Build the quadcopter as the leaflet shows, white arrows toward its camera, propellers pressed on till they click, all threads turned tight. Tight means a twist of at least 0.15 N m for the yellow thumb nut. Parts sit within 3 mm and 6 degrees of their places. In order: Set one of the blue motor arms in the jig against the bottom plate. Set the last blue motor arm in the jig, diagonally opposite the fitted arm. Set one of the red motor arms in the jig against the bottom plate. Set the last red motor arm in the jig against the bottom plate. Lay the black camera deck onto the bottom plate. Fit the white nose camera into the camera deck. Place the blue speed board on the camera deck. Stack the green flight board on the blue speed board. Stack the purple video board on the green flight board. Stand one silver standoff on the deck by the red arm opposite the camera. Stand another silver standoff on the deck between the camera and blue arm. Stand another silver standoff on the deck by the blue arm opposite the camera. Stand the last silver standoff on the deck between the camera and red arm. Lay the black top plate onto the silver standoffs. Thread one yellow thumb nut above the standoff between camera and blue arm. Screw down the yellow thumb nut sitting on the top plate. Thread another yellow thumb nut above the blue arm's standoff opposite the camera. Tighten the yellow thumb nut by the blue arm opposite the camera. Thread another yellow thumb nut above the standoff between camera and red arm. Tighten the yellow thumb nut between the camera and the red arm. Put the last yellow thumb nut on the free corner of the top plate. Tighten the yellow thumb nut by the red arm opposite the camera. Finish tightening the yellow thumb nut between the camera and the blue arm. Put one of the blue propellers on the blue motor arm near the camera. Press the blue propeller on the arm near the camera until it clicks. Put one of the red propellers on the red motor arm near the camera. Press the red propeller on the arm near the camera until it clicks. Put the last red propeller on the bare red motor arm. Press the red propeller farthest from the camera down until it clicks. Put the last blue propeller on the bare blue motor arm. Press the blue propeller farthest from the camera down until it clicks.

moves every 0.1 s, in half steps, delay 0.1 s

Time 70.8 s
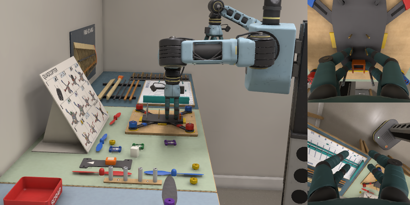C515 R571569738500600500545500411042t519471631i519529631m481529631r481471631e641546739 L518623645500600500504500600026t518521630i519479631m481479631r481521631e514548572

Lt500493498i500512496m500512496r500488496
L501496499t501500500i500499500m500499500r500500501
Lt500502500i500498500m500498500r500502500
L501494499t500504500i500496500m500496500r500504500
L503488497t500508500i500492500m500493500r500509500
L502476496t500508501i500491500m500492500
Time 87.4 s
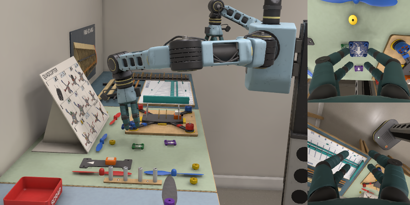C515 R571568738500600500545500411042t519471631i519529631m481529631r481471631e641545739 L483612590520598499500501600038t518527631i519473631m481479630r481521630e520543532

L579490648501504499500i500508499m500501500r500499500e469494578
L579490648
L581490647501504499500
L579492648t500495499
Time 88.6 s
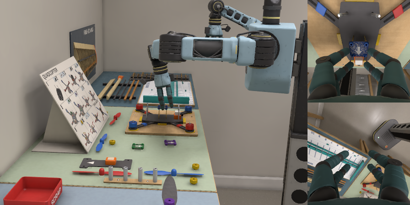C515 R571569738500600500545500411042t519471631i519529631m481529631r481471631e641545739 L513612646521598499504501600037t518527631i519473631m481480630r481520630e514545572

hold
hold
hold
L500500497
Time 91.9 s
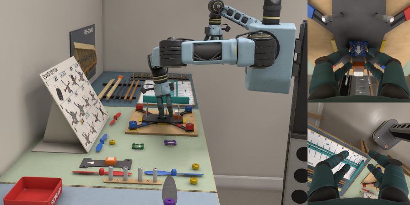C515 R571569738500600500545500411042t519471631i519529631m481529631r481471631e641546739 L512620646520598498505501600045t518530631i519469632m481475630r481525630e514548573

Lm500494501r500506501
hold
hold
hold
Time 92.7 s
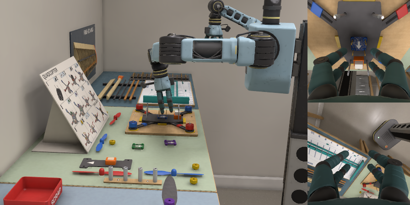C515 R571569738500600500545500411042t519471631i519529631m481529631r481471631e641545739 L512612645520598498505501600049t518533631i519467632m481468631r481533631e514544571

L470426413501498507500
L457462373501498510500
L448502346500498511500
L444524336500498511500
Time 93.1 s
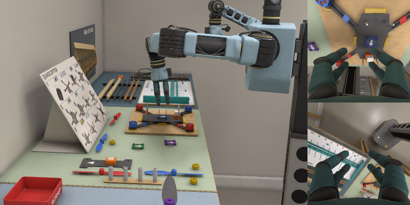C515 R571569738500600500545500411042t519471631i519529631m481529631r481471631e641545739 L506604628515599500504500600050t518533631i519467632m481467631r481533631e514539554

L444536333498498513500
L444540333500498514500
L446542334500500514500
L446542334498500513500e558514390
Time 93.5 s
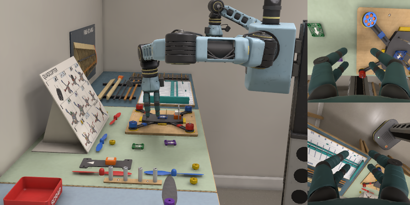C515 R571569738500600500545500411042t519471631i519529631m481529631r481471631e641546739 L496610601507600500503499600050t518533631i519467632m481467631r481533631e521541531

L448542343498498513500e561508404
L453542357500498511500
L465542393
L478538427497500506500
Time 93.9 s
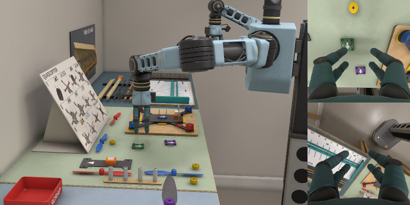C515 R571568738500600500545500411042t519471631i519529631m481529631r481471631e641545739 L487617578501600501502499600050t518533631i519467632m481467631r481533631e530543517

L490526463
L496512484
hold
hold
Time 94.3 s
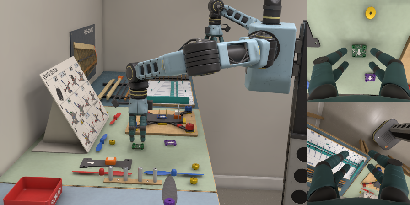C515 R571569738500600500545500411042t519471631i519529631m481529631r481471631e641545739 L486620573500600499502501600050t518533631i519467632m481467631r481533631e531544515

hold
L501510499501498501500
L503524500
L503536500
L503540500
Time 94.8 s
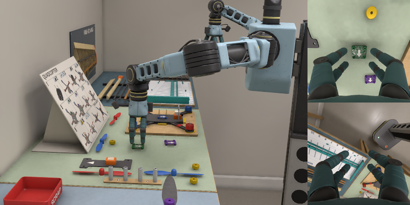C515 R571568738500600500545500411042t519471631i519529631m481529631r481471631e641545739 L486623573500600500501500600050t518533631i519467632m481467631r481533631e531545516

L500534500
L501528499
hold
hold
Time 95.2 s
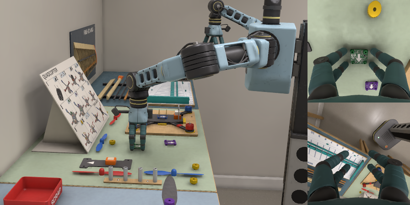C515 R571568738500600500545500411042t519471631i519529631m481529631r481471631e641545739 L486628573500600500501500600050t518533631i519467631m481467631r481533631e530547517

hold
L501502499501500499500
hold
Li500500499
hold
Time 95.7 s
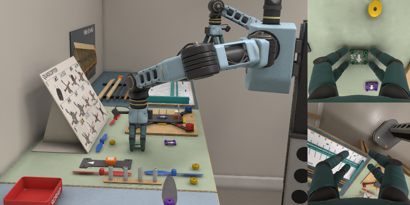C515 R571569738500600500545500411042t519471631i519529631m481529631r481471631e641545739 L486628573500600500501500600050t518533631i519467631m481467631r481533631e530547517

Lt500489500i500511500m500511500r500489500
Lt500497500i500505500m500505500r500495500
Lt500495499i500507499m500507499r500493499
Lt500496499i500506499m500506499r500494499
Lt500494499i500507499m500507499r500492499
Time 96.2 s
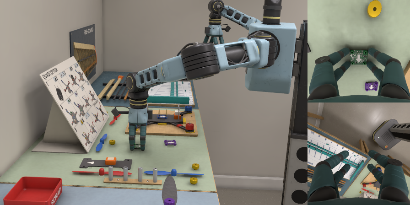C515 R571568738500600500545500411042t519471631i519529631m481529631r481471631e641545739 L485628573500600500501500600039t518528631i519473631m481472631r481528631e530547517

hold
Li500507499m500507499
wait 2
L503488500
L505472506
L513452534
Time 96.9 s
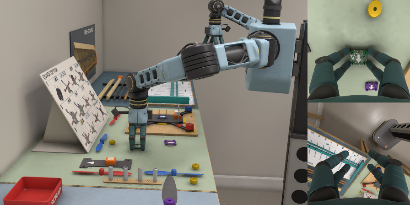C515 R571569738500600500545500411042t519471631i519529631m481529631r481471631e641545739 L486628573500600500501500600038t518527631i519473631m481472631r481527631e530546516

L522440567
L534444606500502500500
L541456631e448484573
L547468646e442482593
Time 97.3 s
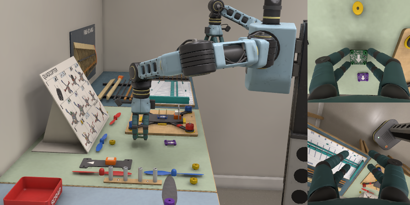C515 R571568738500600500545500411042t519471631i519529631m481529631r481471631e641545739 L489619585500600500501500600038t518527631i519473631m481472631r481527631e525544523

L548474650500502500500
L549478651
L551478653501502499500
L551478653
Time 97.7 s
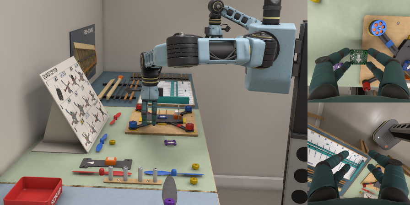C515 R571569738500600500545500411042t519471631i519529631m481529631r481471631e641546739 L497615610500600500502500600038t518527631i519473631m481472631r481527631e516542541

L549478651
L547484643
L541488629503502500500
L533500593
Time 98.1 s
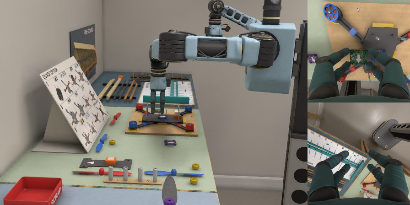C515 R571569738500600500545500411042t519471631i519529631m481529631r481471631e641546739 L505612636501600499503501600038t518527631i519473631m481473631r481527631e513542563

L519508559
L509510527
hold
L503502500
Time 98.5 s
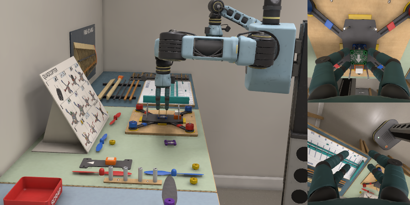C515 R571569738500600500545500411042t519471631i519529631m481529631r481471631e641546739 L508612646501600500504500600038t518527631i519473631m481473631r481527631e514543571

hold
hold
L502504496
L502506496499500499500
L502512496
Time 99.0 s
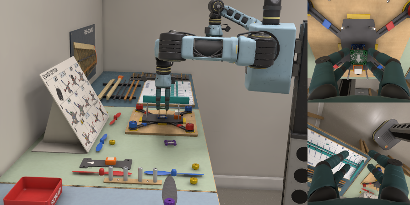C515 R571569738500600500545500411042t519471631i519529631m481529631r481471631e641546739 L508613646500600500504500600038t518527631i519473631m481473631r481527631e514544571

L500514497
L500520497
L501522499
L501524499
